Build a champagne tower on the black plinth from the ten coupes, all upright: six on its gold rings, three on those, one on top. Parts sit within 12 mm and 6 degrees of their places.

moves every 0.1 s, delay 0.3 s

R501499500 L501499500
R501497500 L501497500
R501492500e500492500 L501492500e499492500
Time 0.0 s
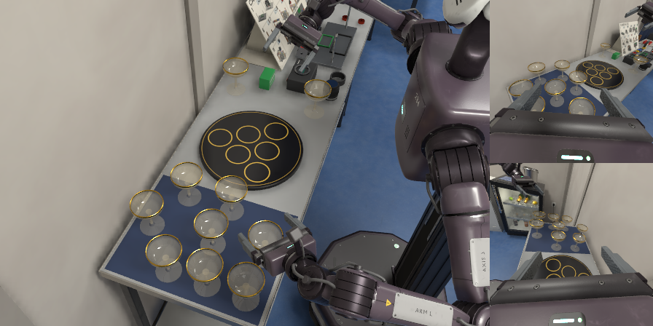C550 R524713523445534424417467545110e630721577 L508729394455534582588503547110e611727335

R502485500e500484500 L501485500e500484500
R502479500e500479500 L502478500e499479499
R502474500e498477502 L502474500e498478499
R501474500e498476502 L501474500e498478499
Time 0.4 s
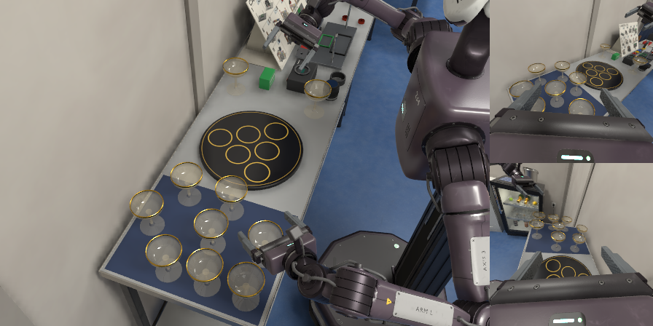C550 R524710523445534424417467545110e630720577 L508727394455534582588503547110e611726335

R501478500e499478501 L501478500e499479499
R501480500e499480500 L501480500e499480500
R501480500e500480500 L501481500e499479500
R501479500e500479500 L501480500e500479500
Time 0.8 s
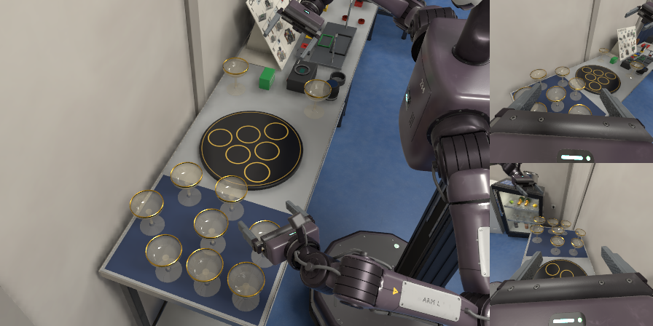C550 R524700523445534424417467545110e630710577 L508716394455534582588503547110e611717335

R502478500e500478501 L502478500e499478499
R502480500e500479501 L502479500e499479499
R501482500e500480500 L501481500e499480500
R501484500e500480499 L501484500e500480501
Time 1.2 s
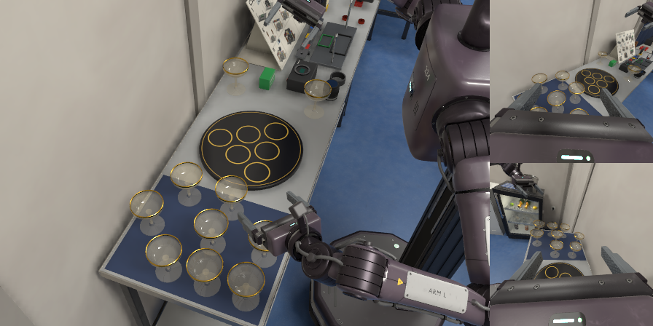C550 R524691523445534424417467545110e630701577 L508707394455534582588503547110e611708335

R501488500e501485499 L501489499e501484501
Re501493500
hold
hold
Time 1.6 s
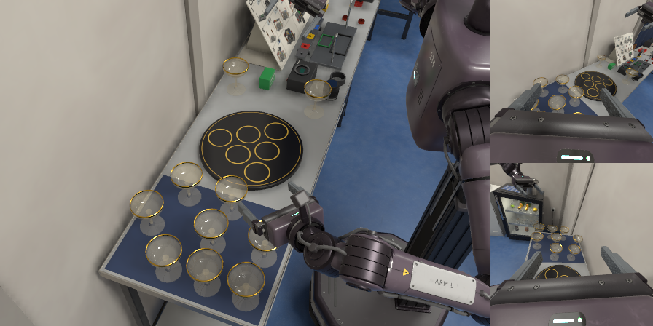C550 R524683523445534424417467545110e630693577 L508700394455534582588503547110e611699335

hold
hold
R504504501
R507510504500501500500
R511518508500503499500
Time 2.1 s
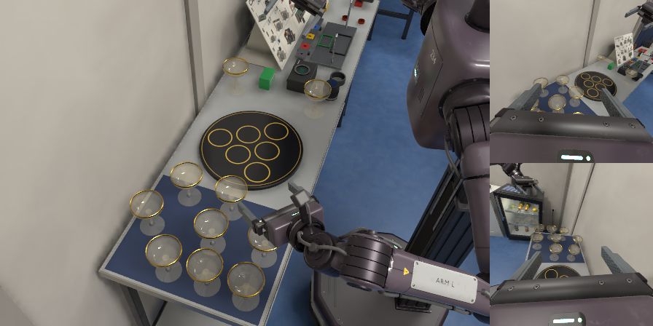C550 R524683523445534424417467545110e630691577 L508699394455534582588503547110e611697335

R514526512500506497500
R517532514499510494500
R517534515499514493500
R515531514499517492500
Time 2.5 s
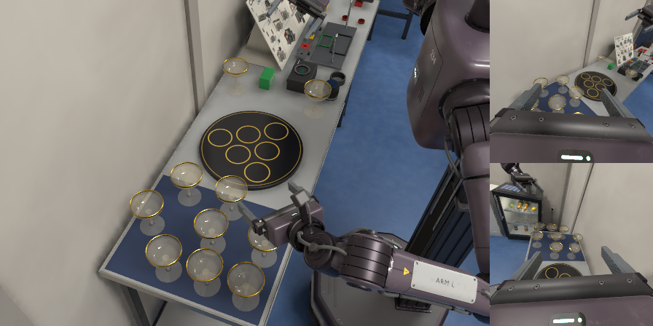C550 R526687525444534425418468547110e634694574 L508699394455534582588503547110e611697335

R513527513499517491500 L501499500
R511524512499517491500
R510522511499517492500
R511522511499517492500
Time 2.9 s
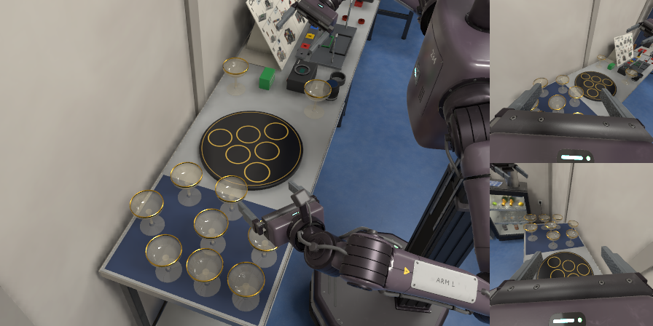C550 R533702531434539436426477563110e646703564 L508699394455534582588503547110e611697335

R512523510499516491500
R512522510499516491500
R512522511499517492500
R512523511499517492500
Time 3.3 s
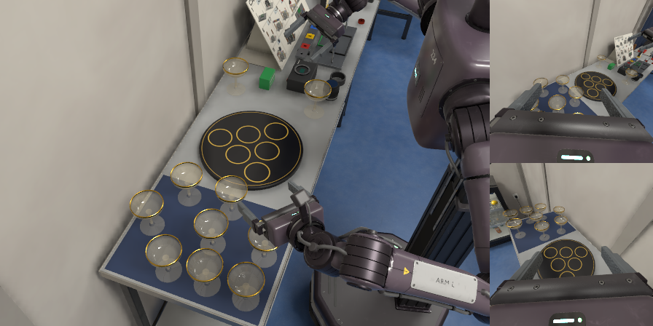C550 R537712536425547454442487581110e656707553 L508699394455534582588503547110e611697335

R512523510499517492500
R512522511499517491500
R513522510499516491500
R514523510499517492500
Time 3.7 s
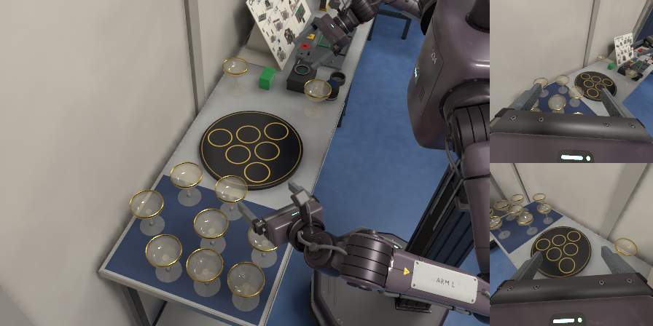C550 R541721540422556470460493592110e663708544 L508699394455534582588503547110e611697335

R514524510499517492500
R514523510499517492500
R516525511499516491500
R518531512499516491500
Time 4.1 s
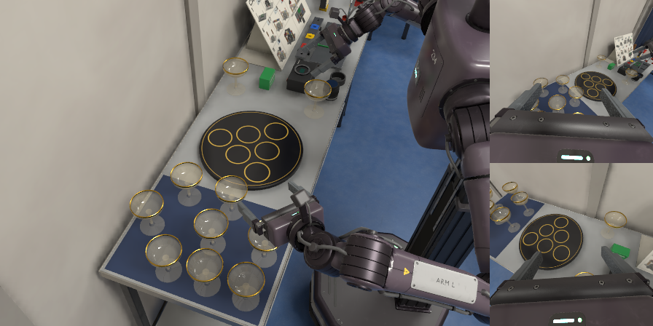C550 R547733545426567491488499599110e668709536 L508699394455534582588503547110e611697335

R520535513499516492500e507503469
R521535511500512494500
R518531509500508496500
R513523507
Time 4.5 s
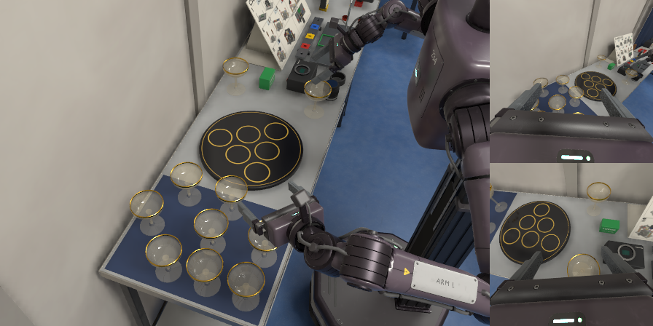C550 R553742549434575506510501600110e671709528 L508699393455534582588503547110e611697335

R507514505
R503507503500500500500
hold
hold
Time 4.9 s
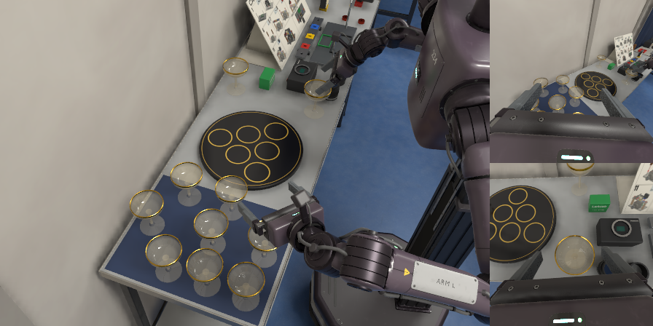C550 R560757554442580516526500597110e674708517 L508699393455534582588503547110e611697335

hold
hold
hold
R501499501
hold
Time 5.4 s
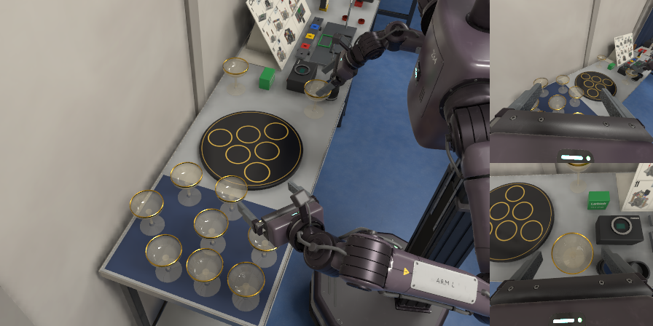C550 R561760554442580516526500597110e675708517 L508699393455534582588503547110e611697335

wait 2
R499505501
R497512502
R494517503
R493520503e492509497
R494519503
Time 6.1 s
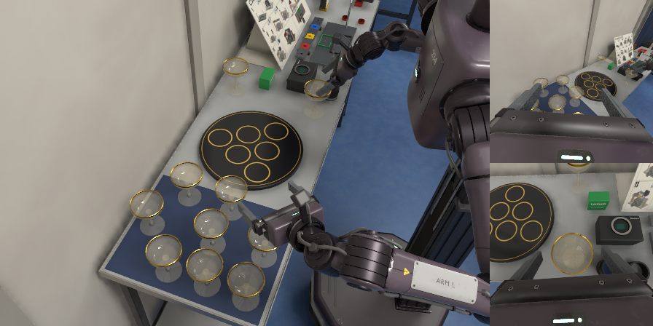C550 R561760555442580516526500597110e674708517 L508699393455534582588503547110e611697335

R495514502500501500472
R498508501
R500504501
hold
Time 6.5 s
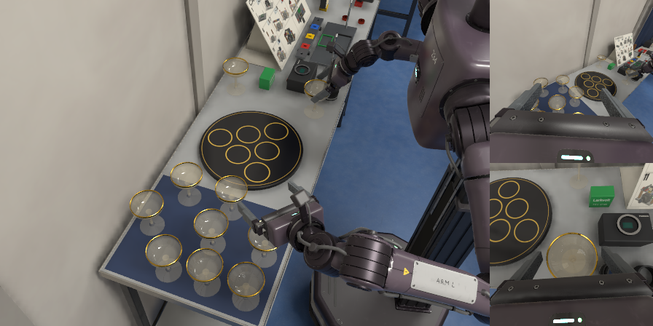C550 R558768556442580516526500597110e671712516 L508699393455534582588503547110e611697335

hold
hold
hold
hold
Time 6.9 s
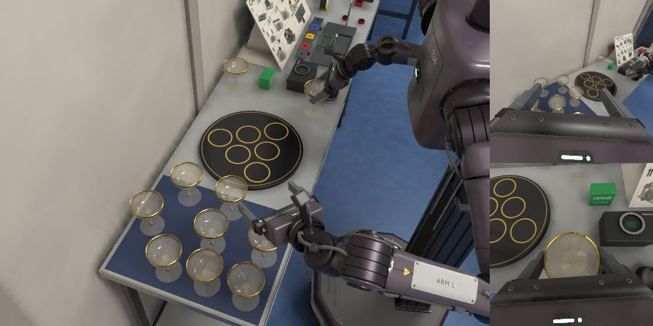C550 R557771556442580517527500596090e670712516 L508699393455534582588503547110e611697335

R500495500500500500490
R500489500
R497480497
R491473492500499501500
R481473485500498501500e486511507
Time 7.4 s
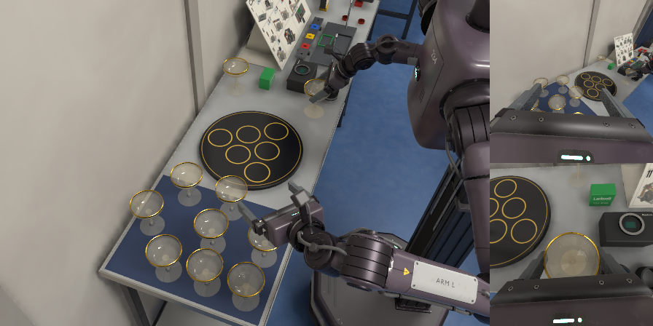C550 R557770556442580517527500596090e670712516 L508699393455534582588503547110e611697335

R472478478500497500500e477517508
R465484472500497500500e471519508
R461490469500496500500
R460497468500496500500
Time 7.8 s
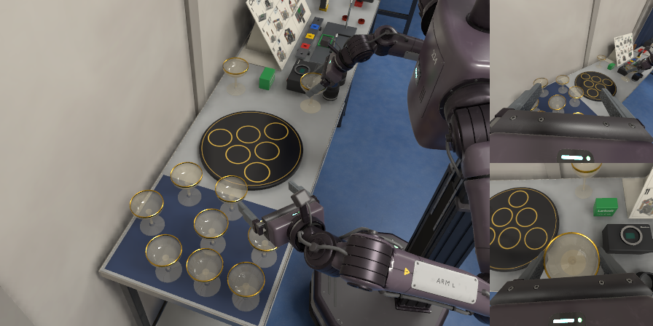C550 R551759551442580516525500597090e668714519 L508699393455534582588503547110e611697335

R461501469499496501500
R468504473
R475505479500499500500
R483505486500499500500
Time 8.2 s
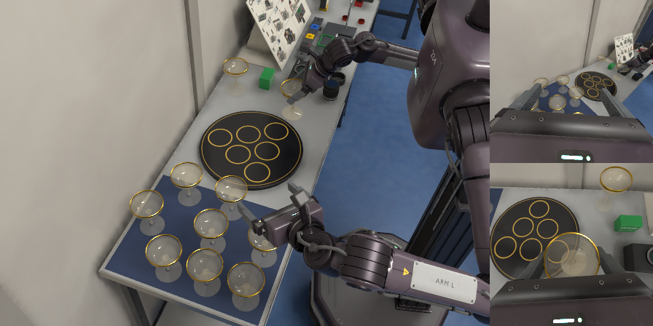C550 R533756537442580512520499598090e655722524 L507699393455534582588503547110e611697335

R490503492
R497501497
R501500500
hold
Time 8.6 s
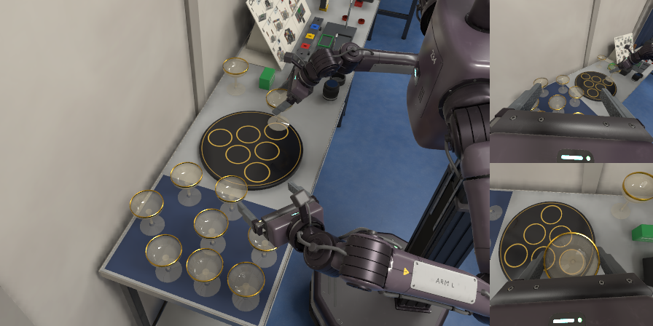C550 R523759529441580511518500598090e644725533 L508699393455534582588503547110e611697335

hold
R501504501e500500501
R501509501e501498504
R502512501e501497507
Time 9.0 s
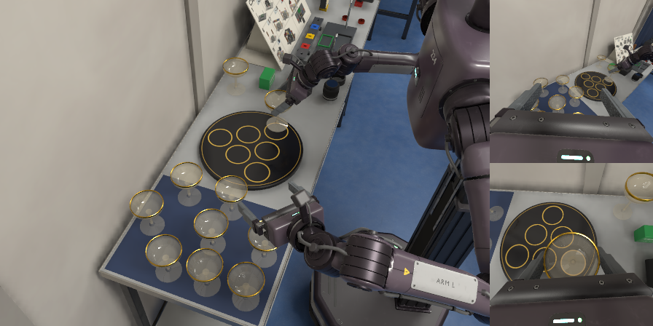C550 R522759528441580511518500598090e643725534 L508699393455534582588503547110e611697335

R502513501e501497508
R502513500e500498506
R501510501e499499504
R501506501e499500502
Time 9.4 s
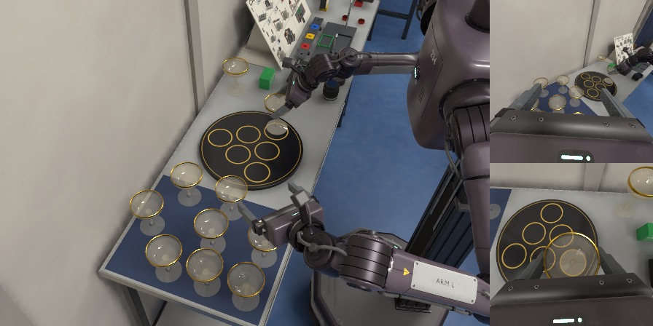C550 R522763528441580511518500598090e644724535 L508699393455534582588503547110e611697335

R501502500500500500513e499500500
Re499500500
hold
hold
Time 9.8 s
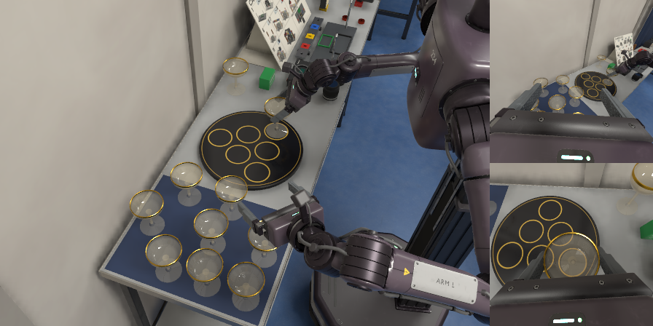C550 R522767528441580511518500598090e644723537 L508699393455534582588503547110e611697335

hold
hold
hold
hold
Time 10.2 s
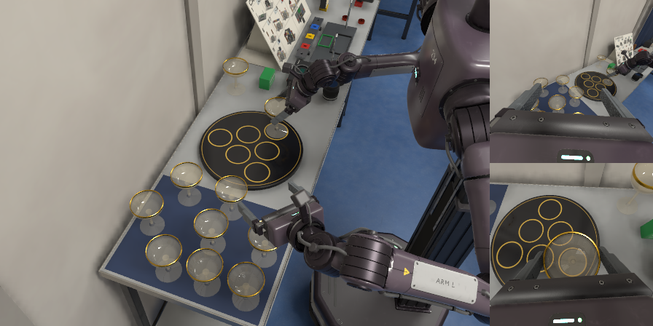C550 R522768528441580511518500598103e644723538 L508699393455534582588503547110e611697335

R504495500
R506489500
R509479499e507500493
R512472497500500500507e508501488
R511469490500499500500e505503489
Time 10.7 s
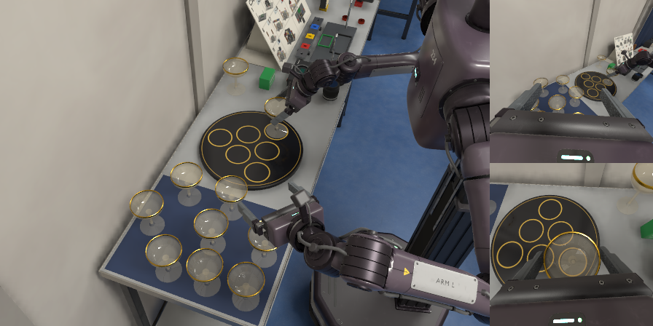C550 R523767528441580511518500598103e644723537 L508699393455534582588503547110e611697335

R506469480500498500500e498504494
R498472467500496501500e486504505
R490477456500493501500e474504514
R484486450500489501500e465506512
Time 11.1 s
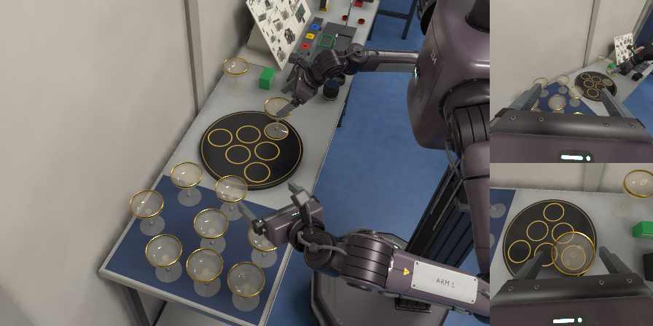C550 R527756526441580510517500599103e647723534 L508699393455534582588503547110e611697335

R480493448499487502500e463508503
R477499448499486502500e463510493
R476502448499485502500e464510486
R475505449499484503500e466509482
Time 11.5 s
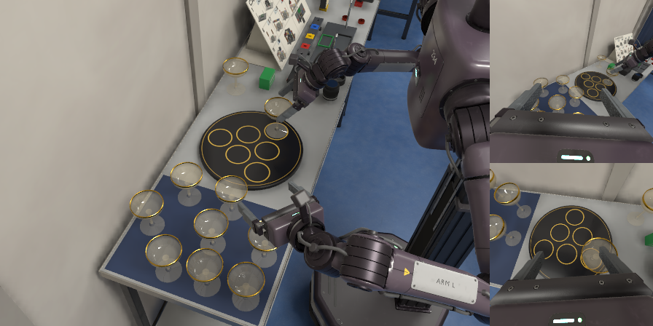C550 R523746508439579504507500600105e637725538 L508699393455534582588503547110e611697335

R474508450499484503500e467507479
R473511450499484502500e467505477
R473513451499485502500e466503477
R473515453499487502500e462499484
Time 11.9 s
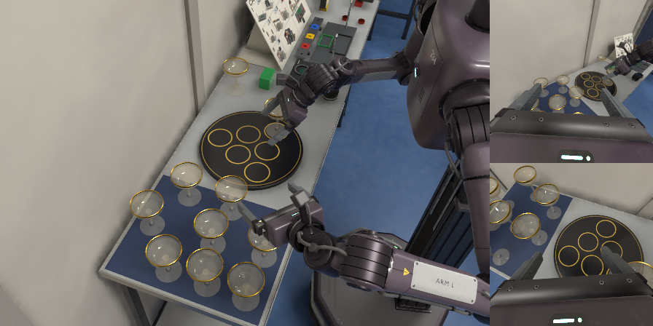C550 R512747485437577490485500599110e621728535 L508699393455534582588503547110e611697335

R473516456499490502500e460495488
R476515463499493501500e465493487
R481513471499496501500e474494485
R487509481
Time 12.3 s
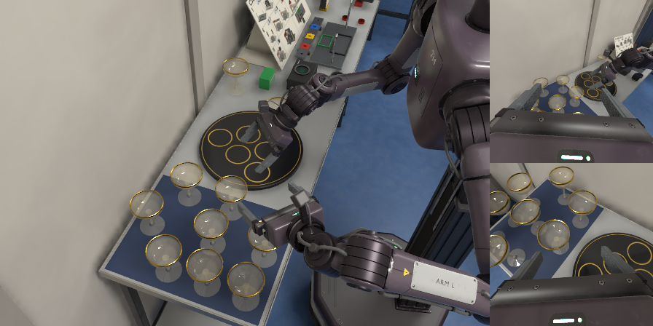C550 R499753464439576477464500593110e606729527 L508699393455534582588503547110e611697335

R493506489
R497503495
hold
hold
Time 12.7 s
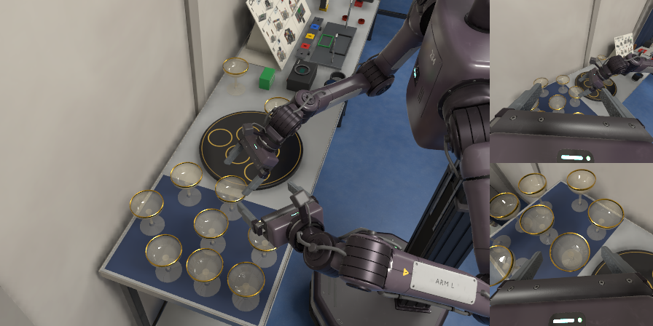C550 R490758450440575473458499591110e594727522 L507699393455534582588503547110e611697335

hold
R499505500
R497511499
R494516498
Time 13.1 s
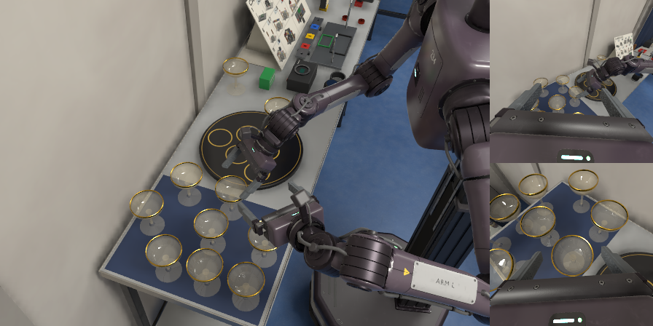C550 R489759449439574472458500591110e593726521 L508699393455534582588503547110e611697335

R493519498
R494518497500499500500
R496513498499499500472
R498508499
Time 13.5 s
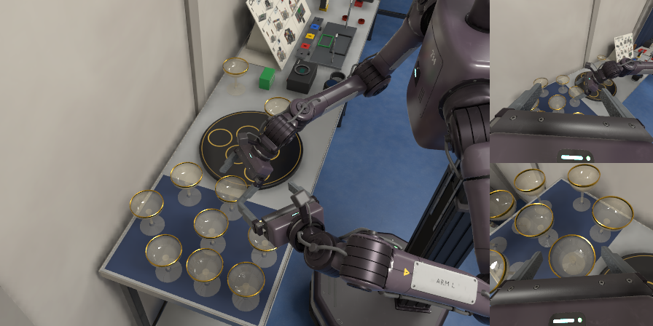C550 R487765448439575472458500591110e591726520 L508699393455534582588503547110e611697335

R500503500500500500500
hold
hold
hold
